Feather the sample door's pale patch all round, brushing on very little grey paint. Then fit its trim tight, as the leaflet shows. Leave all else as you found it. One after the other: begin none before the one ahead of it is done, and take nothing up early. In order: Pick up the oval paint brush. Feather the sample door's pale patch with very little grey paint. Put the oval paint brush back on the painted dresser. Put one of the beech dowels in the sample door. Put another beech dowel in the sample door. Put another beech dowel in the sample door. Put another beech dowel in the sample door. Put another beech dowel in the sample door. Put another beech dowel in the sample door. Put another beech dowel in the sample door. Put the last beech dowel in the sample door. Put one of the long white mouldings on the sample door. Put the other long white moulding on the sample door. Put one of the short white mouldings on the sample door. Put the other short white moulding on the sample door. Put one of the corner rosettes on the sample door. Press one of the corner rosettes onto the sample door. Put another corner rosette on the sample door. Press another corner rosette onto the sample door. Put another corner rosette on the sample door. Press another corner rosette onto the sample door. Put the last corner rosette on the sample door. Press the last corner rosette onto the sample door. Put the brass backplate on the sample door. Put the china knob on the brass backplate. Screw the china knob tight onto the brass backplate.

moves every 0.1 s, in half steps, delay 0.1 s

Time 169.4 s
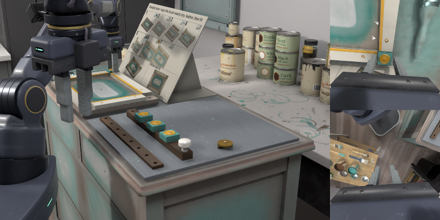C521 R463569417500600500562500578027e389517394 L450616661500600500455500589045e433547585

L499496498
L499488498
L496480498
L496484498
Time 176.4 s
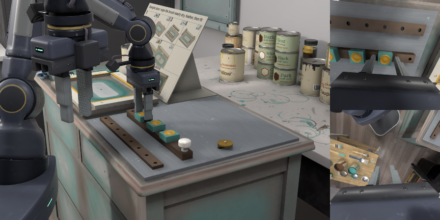C521 R463569417500600500562500578027e389517394 L483616540500600500455500589038e416518551

L498498501500500500462
L498496501
L497484500
L496468501
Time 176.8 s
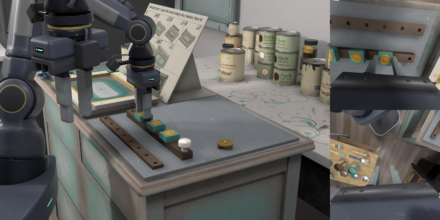C521 R463569417500600500562500578027e389517394 L483615540500600500455500589037e415518551

L488450511
L477442526
L459456552
L442478574
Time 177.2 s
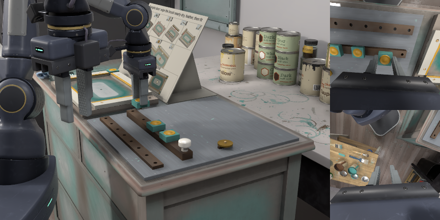C521 R463569417500600500562500578027e389517394 L479605546500600500455500589037e406517551

L434494582
L432498584
L432500586
L433500585
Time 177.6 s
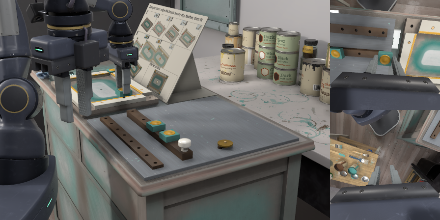C521 R463569417500600500562500578027e389517394 L465604563500600500455500589037e393517549

L433500585
L432498586
L433498585
L433498585
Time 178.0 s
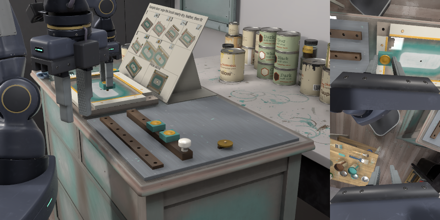C521 R463569417500600500562500578027e389517394 L451604581500600500455500589037e387517545

L433500585
L433500585
L433498585
L433498585
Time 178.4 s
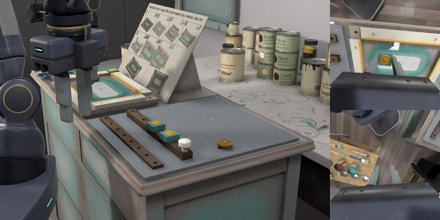C521 R463569417500600500562500578027e389517394 L437604599500600500455500589037e389517545

L434500582
L435500581
L433498585
L433498585
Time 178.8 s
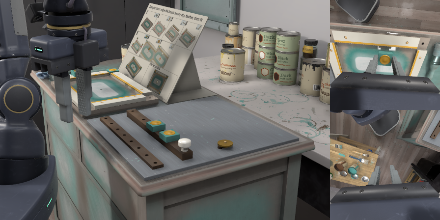C521 R463569417500600500562500578027e389517394 L423604617500600500455501589037e400516548

L435498584
L437500583e623540561
L442506574e590550570
L453514558
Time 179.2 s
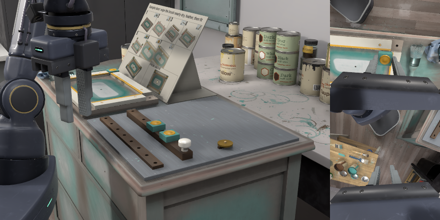C521 R463569417500600500562500578027e389517394 L410605634500600500454500589037e423524560

L470522534
L487524512
L496514501
L500504497
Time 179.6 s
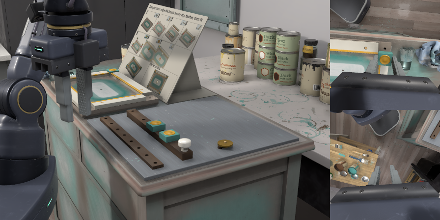C521 R463569417500600500562500578027e389517394 L406609639500600500455500589037e427528567

hold
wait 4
L499498496
hold
hold
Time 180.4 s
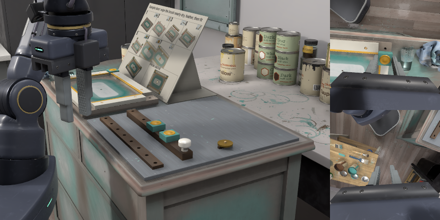C521 R463569417500600500562500578027e389517394 L406609638500600500455500589037e427528566

hold
L485506493
L473514487
L477518489
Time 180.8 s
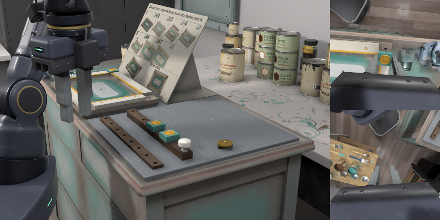C521 R463569417500600500562500578027e389517394 L405610638500600500455500589037e426528566

L491516494
L497514500
L499510498
L499508498
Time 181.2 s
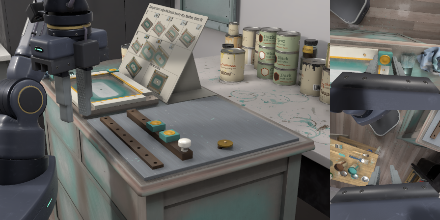C521 R463569417500600500562500578027e389517394 L403614637500600500455500589037e427529567

L499508498
L499508498
L499506498
L499502498
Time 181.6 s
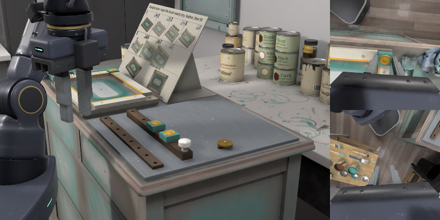C521 R463569417500600500562500578027e389517394 L403616637500600500455500589037e427529568

hold
hold
L499498498500500500515
L497498500500500500508
hold
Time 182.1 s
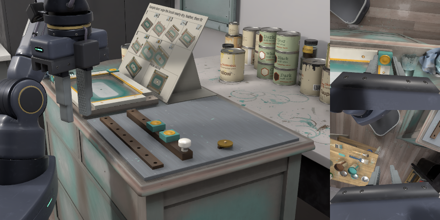C521 R463569417500600500562500578027e389517394 L403616637500600500455500589038e427529568

hold
hold
hold
hold
L498490497
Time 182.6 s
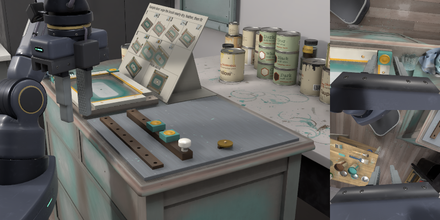C521 R463569417500600500562500578027e389517394 L403616637500600500455500589045e427529568

L498482497500500500460
L499484498500500500460
L499494498500500500460
hold
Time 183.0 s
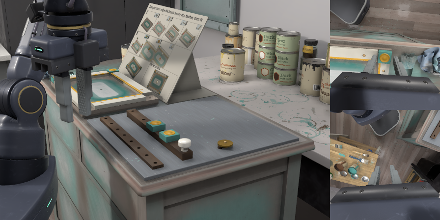C521 R463569417500600500562500578027e389517394 L403614637500600500455500589041e427529567

L499500498500500500460
hold
L499498498
hold
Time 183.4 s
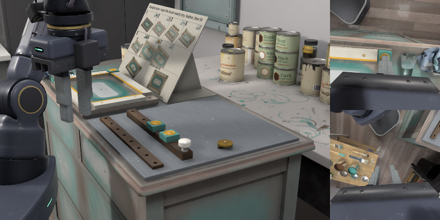C521 R463569417500600500562500578027e389517394 L403614637500600500455500589000e427529567

hold
L499504498
L499510498
L499514498
L499514498
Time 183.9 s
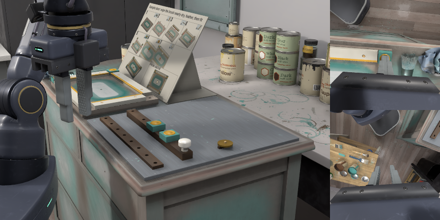C521 R463569417500600500562500578027e389517394 L403616637500600500455500589000e427529568

hold
hold
hold
L501486494
L506466488
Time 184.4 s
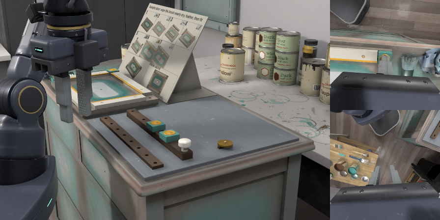C521 R463569417500600500562500578027e389517394 L403615636500600500455500589000e427529567

L524458465
L546466437
L559482418
L566494408499500498540
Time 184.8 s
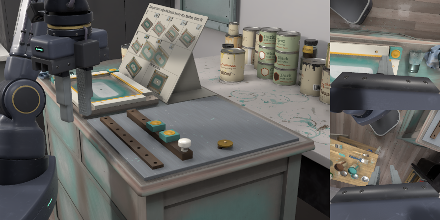C521 R463569417500600500562501578027e389517394 L412609625500600500455500589000e414519553

L566500408499500498540
L568498409500500500540
L568498409498500501540
L569498408498500501537
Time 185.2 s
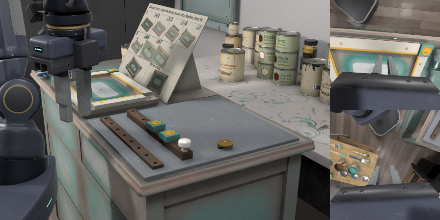C521 R463569417500600500562500578027e389517394 L426609606500600500455500589028e390517545

L569500408
L566498410
L568500409
L570500410
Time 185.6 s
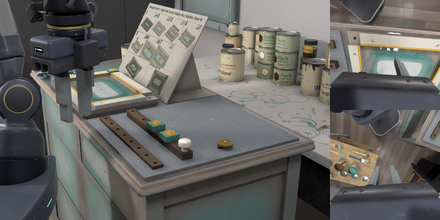C521 R463569417500600500562500578027e389517394 L441608587499600501455499589051e385518543

L571500407
L569500408
L568500409
L569500411499500498500
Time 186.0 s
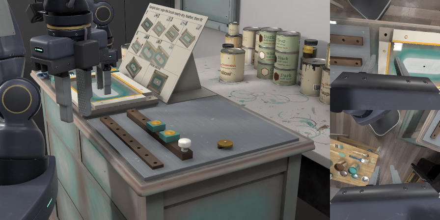C521 R463569417500600500562500578027e389517394 L456609568499600501455499589051e388518546

L569500411
L569500408
L571498407
L571498407
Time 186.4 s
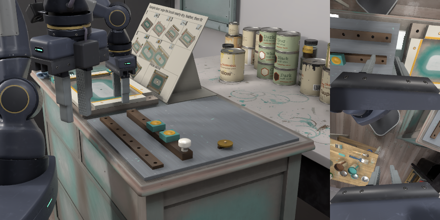C521 R463569417500600500562500578027e389517394 L471609549499600501455499589051e400517550

L568500409
L568500409
L560500419
L551500431
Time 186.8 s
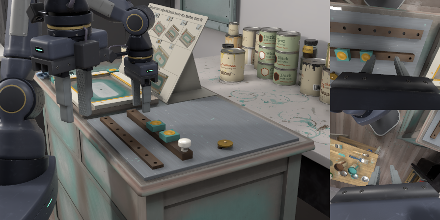C521 R463569417500600500562500578027e389517394 L485609531499600501455499589051e417518551

L537500449
L524500468
L513498483
hold
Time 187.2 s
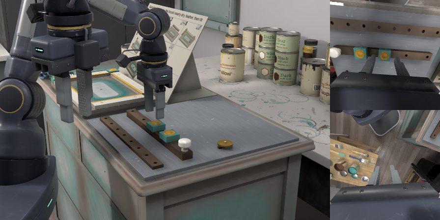C521 R463569417500600500562500578027e388517394 L492609523499600500455499589051e425519550

hold
L497500500
L497504500
L498520501
L498534504
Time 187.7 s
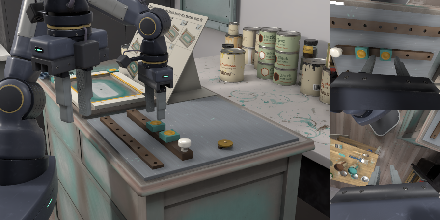C521 R463569417500600500562500578027e389517394 L492610523500600500455500589051e426520550

L498534504499500498500
L498524501
L498510501
hold
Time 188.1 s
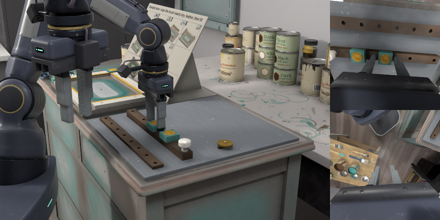C521 R463569417500600500562500578027e389517394 L492616523500600500455501589051e428520549

hold
L497500500500500500460
L497500500500500500460
L497500500500500500460
hold
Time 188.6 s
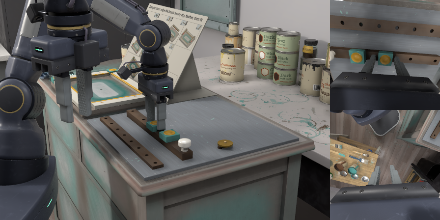C521 R463569417500600500562500578027e389517394 L492616523500600500455500589050e428520549

L497498500500500500460
L498498501500500500463
L498496501
L498484501
L498466501
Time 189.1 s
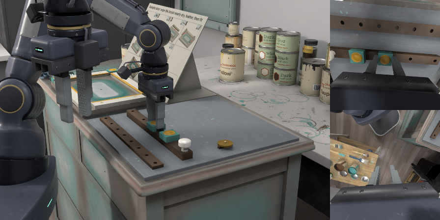C521 R463569417500600500562500578027e389517394 L492616523500600500455500589037e427520550

L497450512
L498442531
L497456564
L497478591
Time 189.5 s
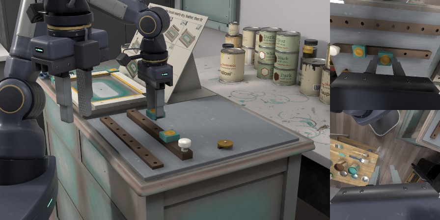C521 R463569416500600500562500578027e389517394 L492605528501600499455501589037e421519551

L495492605
L495496605
L495498605
L496500607
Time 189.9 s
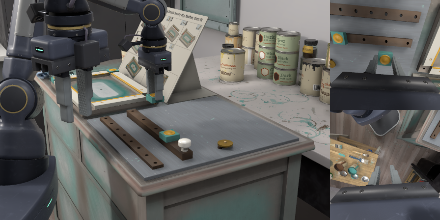C521 R463569417500600500562500578027e389517394 L491604549500600499455501589037e417519552

L494500608
L495498605
L493498606503500500500
L495500602
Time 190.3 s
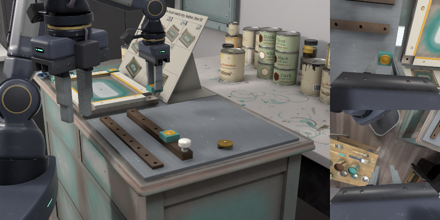C521 R463569417500600500562500578027e389517394 L490604572500600499455501589037e419520554

L495506592
L496514572
L497520544
L497524517
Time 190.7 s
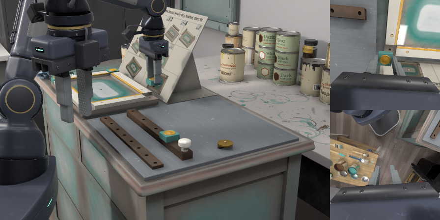C521 R463569417500600500562500578027e389517394 L490606590500600500455500589037e424522556

L497514502
hold
hold
hold
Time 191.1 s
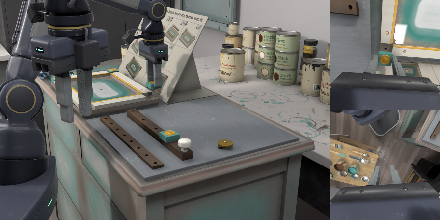C521 R463569417500600500562500578027e389517394 L489609591500600500455500589037e425522557

L484508492
L473516487
L477518492
L490516497
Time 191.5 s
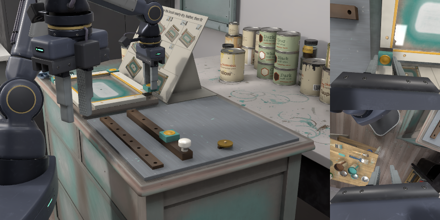C521 R463569417500600500562500578027e389517394 L486612590500600500455500589037e423521556

L499514498
L499510498
L497508500
L497508500
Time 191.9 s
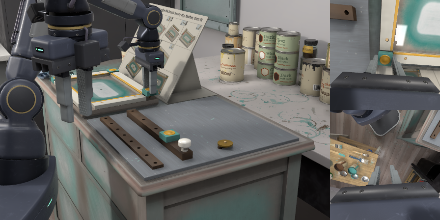C521 R463569417500600500562500578027e389517394 L486615590500600500455500589037e424522556

L497508500
L497506500
hold
hold
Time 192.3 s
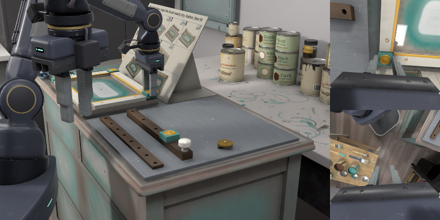C521 R463569417500600500562500578027e389517394 L486616590500600500455500589037e424522557

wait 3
L494498499
hold
hold
L496498501498500501514
L496498501498500501508
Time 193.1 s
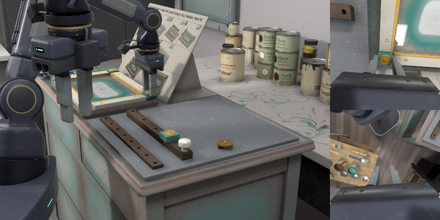C521 R463569417500600500562500578027e389517394 L486616590500600500455500589037e424522557

hold
L496498498
hold
hold
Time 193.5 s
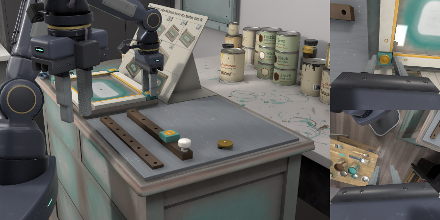C521 R463569417500600500562500578027e389517394 L486616590500600499455500589045e424522557

L499494498
L497484500
L497482500502500499460
L497488500502500499460
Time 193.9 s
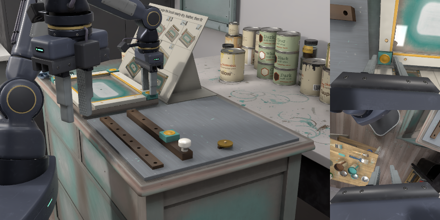C521 R463569417500600500562500578027e389517394 L486614590500600500455500589030e423522556

L499496498500500500470
hold
hold
hold
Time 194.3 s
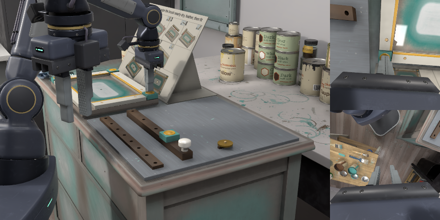C521 R463569417500600500562500578027e389517394 L486614590500600500455500589000e423522556

L497502500
L497508500
L497512500
L497514500
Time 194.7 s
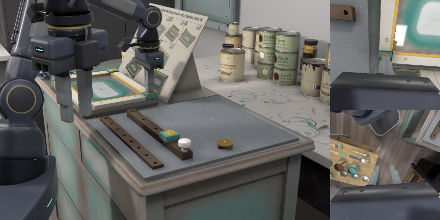C521 R463569417500600500562500578027e389517394 L486615590500600500455500589000e424522557

L497510500
hold
hold
L496486495
L498466487
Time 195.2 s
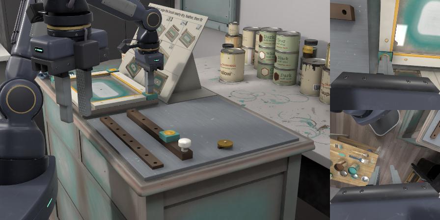C521 R463569417500600500562500578027e389517394 L486616590500600500455500589000e424522556

L506456456
L510466421500500500540
L513482399500500500540
L516492389500500500540
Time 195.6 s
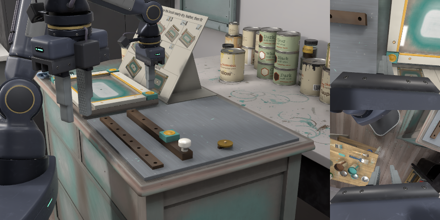C521 R463569417500600500562500578027e389517394 L488609578500600500455500589000e419520554

L518498388500500500540
L517500387500500500540
L516500385500500500537
L517498387
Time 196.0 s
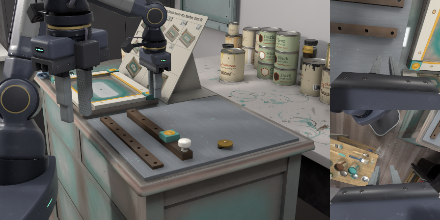C521 R463569417500600500562500578027e389517394 L492609555500600501455499589035e420519552

L517498384
L515498388
L516498385
L517498387
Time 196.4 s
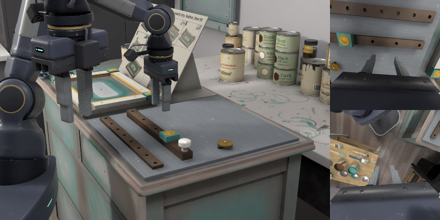C521 R463569417500600500562500578027e389517394 L496608531500600501455499589051e428520549

L515500401
L511500413
L509500437
L504500455
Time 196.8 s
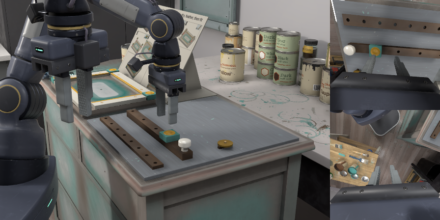C521 R463569416500600500562500578027e388517394 L499609510499600501455499589051e436521544

L502500479
hold
L498498501
hold
